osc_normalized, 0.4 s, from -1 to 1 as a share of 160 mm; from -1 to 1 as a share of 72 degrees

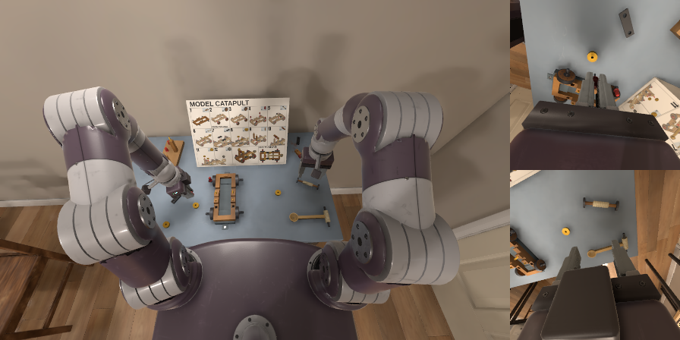R 402 -200 172, -2 0 -100, -11 -99 0, 60. L 356 252 107, 5 -18 -98, 96 27 0, 11. Base. Head 0 57. Camera 12 0 810, 54 0 -84, 0 -100 0

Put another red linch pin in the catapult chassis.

[0.000, -0.002, 0.000, 0.000, 0.000, 0.000, -0.27, -0.287, -0.312, -0.140, -0.011, -0.007, -0.154, 1.00, 0.000, 0.000, 0.000, 0.000, 0.000]
